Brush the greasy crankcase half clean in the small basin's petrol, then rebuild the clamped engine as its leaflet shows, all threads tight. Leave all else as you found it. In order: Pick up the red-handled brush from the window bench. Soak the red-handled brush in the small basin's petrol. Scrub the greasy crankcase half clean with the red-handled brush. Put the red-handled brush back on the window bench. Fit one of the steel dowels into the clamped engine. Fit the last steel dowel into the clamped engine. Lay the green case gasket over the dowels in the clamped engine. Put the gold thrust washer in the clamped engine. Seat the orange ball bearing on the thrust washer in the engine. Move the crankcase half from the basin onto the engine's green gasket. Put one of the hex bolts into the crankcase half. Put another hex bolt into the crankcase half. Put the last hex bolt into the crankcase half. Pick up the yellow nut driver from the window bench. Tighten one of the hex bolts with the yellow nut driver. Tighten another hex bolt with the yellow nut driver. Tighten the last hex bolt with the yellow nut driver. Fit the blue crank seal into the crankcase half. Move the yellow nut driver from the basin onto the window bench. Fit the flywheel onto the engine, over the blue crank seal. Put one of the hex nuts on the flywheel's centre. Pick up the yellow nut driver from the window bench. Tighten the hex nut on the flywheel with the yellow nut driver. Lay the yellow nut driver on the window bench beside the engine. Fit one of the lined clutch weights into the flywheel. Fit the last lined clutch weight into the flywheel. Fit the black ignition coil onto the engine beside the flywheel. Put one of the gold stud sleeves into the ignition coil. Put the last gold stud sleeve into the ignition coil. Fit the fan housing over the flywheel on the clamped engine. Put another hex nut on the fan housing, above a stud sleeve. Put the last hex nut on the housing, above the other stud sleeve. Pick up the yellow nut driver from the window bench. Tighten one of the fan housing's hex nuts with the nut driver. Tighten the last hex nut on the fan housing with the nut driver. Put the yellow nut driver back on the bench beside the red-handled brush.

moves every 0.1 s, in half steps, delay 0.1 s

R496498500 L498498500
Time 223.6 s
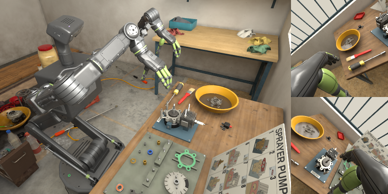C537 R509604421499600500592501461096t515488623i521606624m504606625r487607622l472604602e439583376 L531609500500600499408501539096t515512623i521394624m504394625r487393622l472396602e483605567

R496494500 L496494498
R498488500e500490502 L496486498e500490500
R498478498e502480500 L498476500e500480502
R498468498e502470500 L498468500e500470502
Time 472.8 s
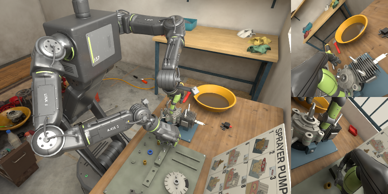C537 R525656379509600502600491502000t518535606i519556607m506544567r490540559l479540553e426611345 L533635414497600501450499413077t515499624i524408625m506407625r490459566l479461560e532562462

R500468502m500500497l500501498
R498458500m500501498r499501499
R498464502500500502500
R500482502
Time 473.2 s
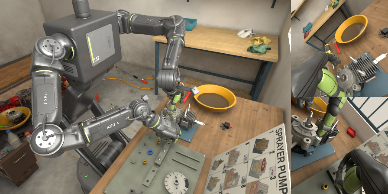C537 R525650379509600502600491503000t518535606i519556607m506544563r490541557l478541551e427608343 L533635414497600501450499413077t515499624i524408625m506407625r490459566l479461560e532562462

Ri501496499r500502499
hold
hold
R501482526500502500500 L503476508500526498500
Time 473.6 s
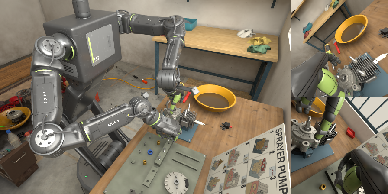C537 R525648379508600502600492503000t518535606i519556608m506545563r490543556l478541551e428607343 L533635414497600501450499413077t515499624i524408625m506407625r490459566l479461560e532562462

R503466553500504498500 L509452515500552498500
R503454573498508498500 L517446526498564500500
R503448585498510500500 L524452537498568500500e525444569
R505448589498508500500 L530460543500570500500e526448583
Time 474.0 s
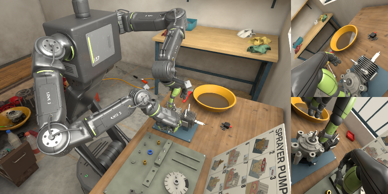C537 R525642389509600502600491499000t518535606i519556608m506545563r490543556l478541551e433608346 L536627417498600502425500434077t515499624i524408625m506407625r490459566l479461560e535555469

R503456585500508500500 L533466548500570500500e523458593
R501484564500506500500 L535474548498570500500e521468607
R502510542500504500500 L535476550498570500500e516478616
R500514520 L535480550500570500500e511488628
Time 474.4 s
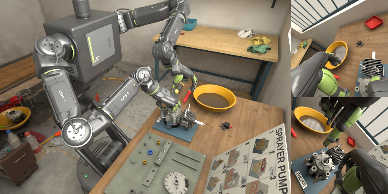C537 R526634406509600501599491494000t518535606i519556608m506545563r490543556l478541551e446611353 L543620427500600502402500482077t515499624i524408625m506407625r490459566l479461560e540545490

L535482550500570500500e501498631
L535484550498570500500e490508634
L537486552498570500500e480516633
L537488552498570500500e471520622
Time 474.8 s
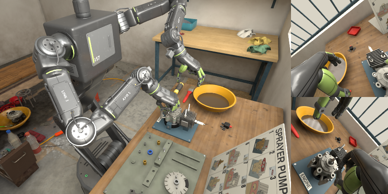C537 R526636409509600501599492493000t518535606i519556608m506545563r490543556l478541551e447612355 L552616438501600501406500535077t515499624i524408625m506407625r490459566l479461560e540544518

L537488550498570502500
R498498500 L534488544498564500500
L530488537498558500500
L528490537500554500500
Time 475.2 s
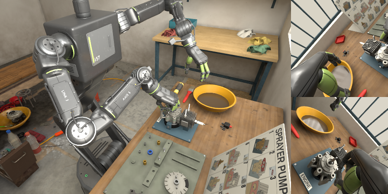C537 R526636409509600501599492493000t518535606i519556608m506545563r490543556l478541551e447612355 L560614448501600500432500573077t515499624i524408625m506407625r490459566l479461560e534548542

L531488535500552498500e489532531
L529488535500554498500e496540520
L528490537498556500500e501536508
L528488537498554500500
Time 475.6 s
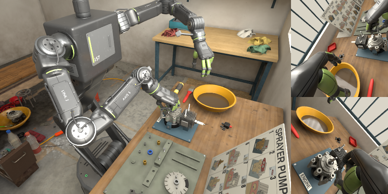C537 R526636409509600501599491493000t518535606i519556608m506545563r490543556l478541551e447612355 L568612457501600500472500596077t515499624i524408625m506407625r490459566l479461560e531555549

L517490526500538500500
L503494508500518500500
hold
hold
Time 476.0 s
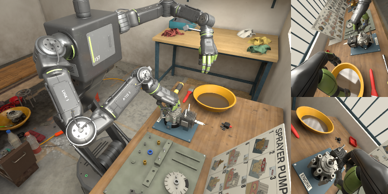C537 R526636409509600501599492493000t518535606i519556608m506545563r490543556l478541551e447612355 L572611463500600499500501600077t515499624i524408625m506407625r490459566l479461560e531558549

hold
hold
hold
R496498498 L496498498
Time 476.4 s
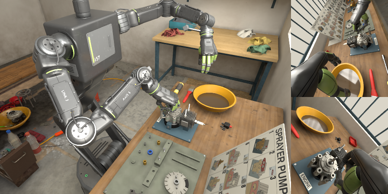C537 R526636409509600501599492493000t518535606i519556608m506545563r490543556l478541551e447612355 L572611463500600499500501600077t515499624i524408625m506407625r490459566l479461560e531558549

hold
hold
R498498498
hold
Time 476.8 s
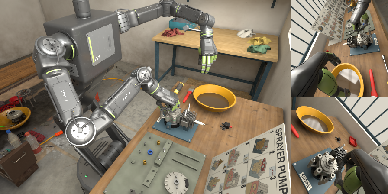C537 R526636408509600501599492493000t518535606i519556608m506545563r490543556l478541551e447612355 L572611462500600499500501600077t515499624i524408625m506407625r490459566l479461560e531558549

R496500500500500498500
R494510497499500494500
R492518497499500492500
R492510499
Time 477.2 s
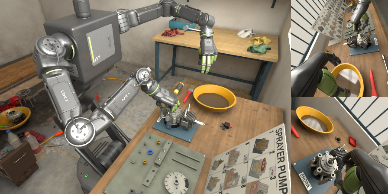C537 R526637408510599501599490493000t518535606i519556608m506545563r490543556l478541551e445613355 L572611463500600499500501600077t515499624i524408625m506407625r490459566l479461560e531558549

hold
L498498500
hold
hold
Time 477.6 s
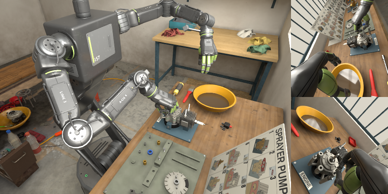C537 R525639408513599501599488493000t518535606i519556608m506545563r490543556l478541551e443614354 L572611463500600499500501600077t515499624i524408625m506407625r490459566l479461560e532558549

R498500498
hold
R498502500
R498502500
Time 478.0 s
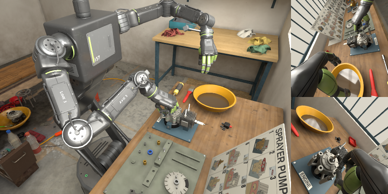C537 R525639408513599501599488493000t518535606i519556608m506545563r490543556l478541551e443614354 L572611463500600499500501600077t515499624i524408625m506407625r490459566l479461560e532558549

hold
R496500500
Rt501504498i500495497
R496500500
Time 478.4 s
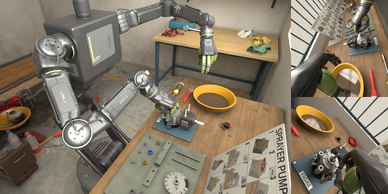C537 R525640408512599501599488493000t518535606i519556608m506545563r490543556l478541551e443614355 L572611463500600499500501600077t515499624i524408625m506407625r490459566l479461560e532558549

hold
R498500498
R498502498
hold
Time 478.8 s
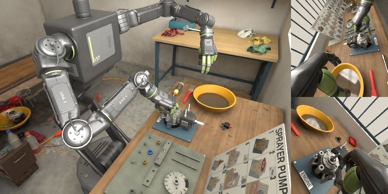C537 R525640408513599501599488493000t518535606i519556608m506545563r490543556l478541551e443614355 L572611463500600499500501600077t515499624i524408625m506407625r490459566l479461560e531558549

hold
R498506500
R498514500
R498512500
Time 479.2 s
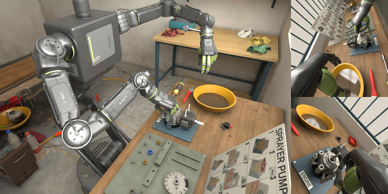C537 R525641408512599501599488493000t518535606i519556608m506545563r490543556l478541551e443615355 L572611463500600499500501600077t515499624i524408625m506407625r490459566l479461560e532558549

hold
hold
Rt501503499i501497498
Rt500501500i500499500
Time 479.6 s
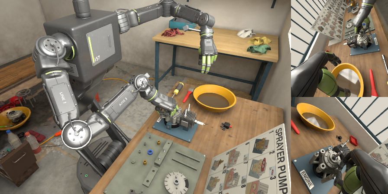C537 R525643408512599501599488493000t518535606i519556608m506545563r490543556l478541551e442616355 L572611463500600499500501600077t515499624i524408625m506407625r490459566l479461560e532558549

Rt500499500i500501500
Rt500497500i500503500
Rt500495500i499505499
hold
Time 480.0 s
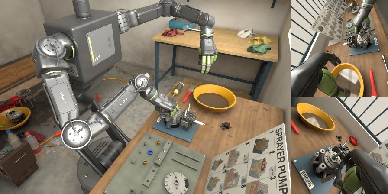C537 R525643408512599501599488493003t518534606i519557608m506545563r490543556l478541551e442616355 L572611463500600499500501600077t515499624i524408625m506407625r490459566l479461560e532558549

Rt500499500i499504500m500499503r500499502l500499501
Rm500500506r500496503l501497503
Rm500500506r500499505l500498505
Rm500500506r500499504
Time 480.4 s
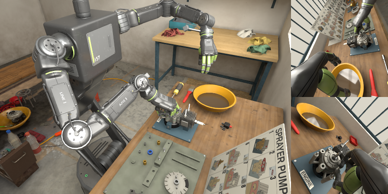C537 R525643408512599501599488493008t518530606i518563608m506544566r490541558l478540552e442616355 L572611463500600499500501600077t515499624i524408625m506407625r490459566l479461560e532558549

Rm500499505l500500502
Rt499500500r500501504l501500502
Rm500500502r500501504
R496496500r500500502l501500502
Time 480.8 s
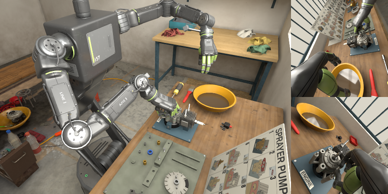C537 R525643408512599501599488493008t518531606i518563608m506543573r490541562l478539556e442616355 L572611463500600499500501600077t515499624i524408625m506407625r490459566l479461560e532558549

R496484500m500500501r500499501l500500502
R498472498r500499501
R498468500
R498472500r500500501
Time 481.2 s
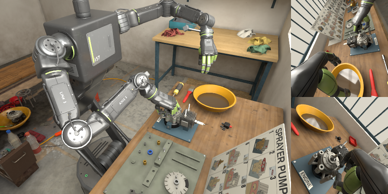C537 R525640408513599501599487493008t517531606i518563608m506543574r490540565l479539559e443615355 L572611463500600499500501600077t515499624i524408625m506407625r490459566l479461560e532558549

R498482500
hold
hold
R494482477t500499500i500501500
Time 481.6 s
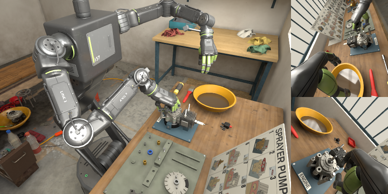C537 R525636408512599501599488493008t517531606i518563608m506543574r490540566l479539559e444613354 L572611463500600499500501600077t515499624i524408625m506407625r490459566l479461560e532558549

R491472455502498502500e479470466
R485490430502494502500
R483514410500494502500
R480526401500494504500
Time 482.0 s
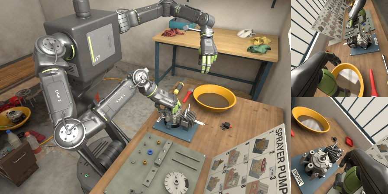C537 R524633399512599501599488495009t517530606i518564608m506543574r490540566l479539559e439609348 L572611463500600499500501600077t515499624i524408625m506407625r490459566l479461560e532558549

R482528404502494504500
R481534408502494504500
R483540414500494502500
R488546442500496500500
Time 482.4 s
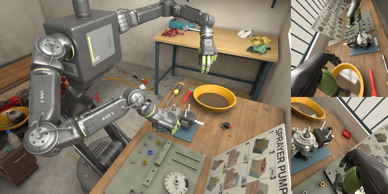C537 R521639380509600502600491498009t517530606i518564608m506543574r490540566l479539559e424604341 L572611462500600499500501600077t515499624i524408625m506407625r490459566l479461560e531558549

R493548473500498500500
R497530494
R498510500
hold
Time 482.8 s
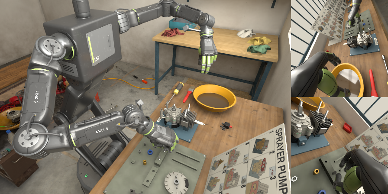C537 R519649369508600502600492501009t517530606i518564608m506543574r490540566l479539559e419604340 L572611462500600499500501600077t515499624i524408625m506407625r490459566l479461560e531558549

hold
R498510502500498500500
R498524502
R498526502
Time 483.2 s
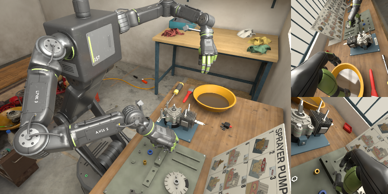C537 R519651369508600502600492502009t517530606i518564608m506543574r490540566l479539559e419605341 L572611462500600499500501600077t515499624i524408625m506407625r490459566l479461560e531558549

R498520502
hold
R498500500
hold
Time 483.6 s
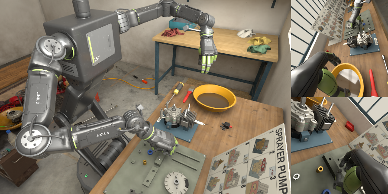C537 R519655370508600502600492502009t517530606i518564608m506543574r490540566l479539559e418607342 L572611462500600499500501600077t515499624i524408625m506407625r490459566l479461560e532558549

hold
R498500500
hold
hold
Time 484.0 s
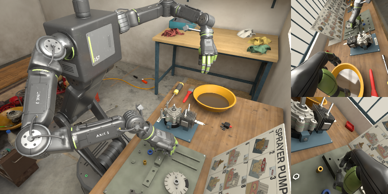C537 R519655369508600502600492502009t517530606i518564608m506543574r490540566l479539559e418607342 L572611462500600499500501600077t515499624i524408625m506407625r490459566l479461560e532558549

R498498500
hold
hold
Rt500505500i500495500
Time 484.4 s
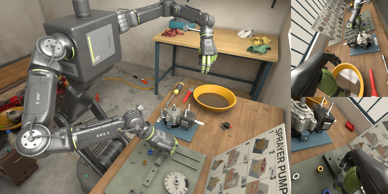C537 R519656369508600502600492502009t517530606i518564608m506543574r490540566l479539559e418607342 L572611462500600499500501600077t515499624i524408625m506407625r490459566l479461560e532558549

hold
Ri500495500
Ri501495500
Rt500501500i500495500
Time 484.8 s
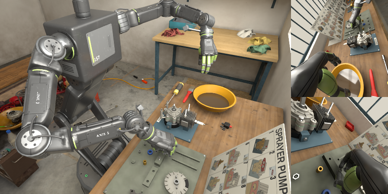C537 R519656369508600502600492502002t517534606i518560608m506543574r490540566l479539559e418607342 L572611462500600499500501600077t515499624i524408625m506407625r490459566l479461560e532558549

Rt501502500i501494499
Rt500500499i500499498
Rt501502498i501497497m500500497r500500497l500501498
Rt501503498l501500497
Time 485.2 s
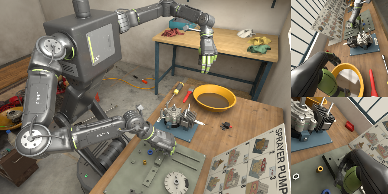C537 R519655369508600502600492502000t517534607i519556608m506543574r490540566l479539559e418607342 L572611462500600499500501600077t515499624i524408625m506407625r490459566l479461560e532558549

Rt501505498i501496499m500500497r500500497l501501497
Rm500500497r500500497l501501498
Rm500500497r500500497l500500498
Ri500495498m500500497r500500497l500500498
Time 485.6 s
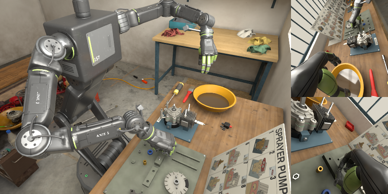C537 R519656369508600502600492502000t518535606i519556608m507543570r490540562l479540556e418607342 L572611462500600499500501600077t515499624i524408625m506407625r490459566l479461560e532558549

R498492500m500500497r500500497l500500498
R498480500
R498468500m500500497r500501498l500501498
R498460500
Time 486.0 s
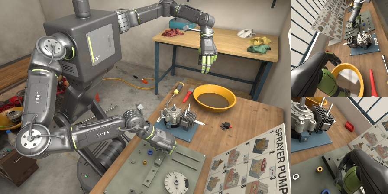C537 R519654369508600502600492502000t518535606i519555608m507543566r490540559l479540553e418606341 L572611462500600499500501600077t515499624i524408625m506407625r490459566l479461560e532558549

R498466500
R498482498m500501498r499501499l500501499
hold
R498498500
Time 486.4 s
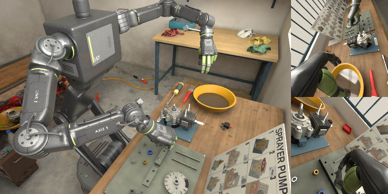C537 R519648369508600502600492502000t518535606i519555608m507544564r490541557l478541552e419604340 L572611462500600499500501600077t515499624i524408625m506407625r490459566l479461560e532558549

Rt500505498m500501500r500501499
R498494516500488500500
R502486540500464500500e517484494
R504480561500446500500
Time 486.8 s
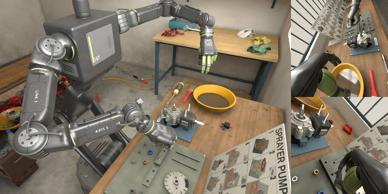C537 R519647370508600502599492506000t518535606i519555608m507545563r490542556l478542551e419604340 L572611462500600499500501600077t515499624i524408625m506407625r490459566l479461560e532558549

R505474569500436498500
R505474573502432500500
R507474573502432500500
R507474573502432500500
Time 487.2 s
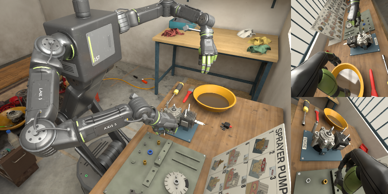C537 R521642385507600505587491549000t517535606i519555608m507545563r490543556l478542551e427600339 L572611462500600499500501600077t515499624i524408625m506407625r490459566l479461560e532558549

R507474573502432500500
R507472573500432500500
R507472573500432500500
R505474573500432500500
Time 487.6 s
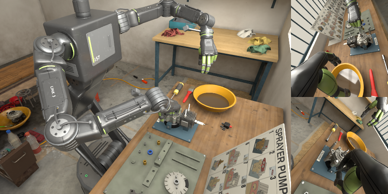C537 R522637402504600508551491586000t517535606i519555608m507545563r490543556l478542551e442599344 L572611462500600499500501600077t515499624i524408625m506407625r490459566l479461560e531558549

R504478575500434498500
R505492565500440498500
R503516547500452500500
R501522526500468500500
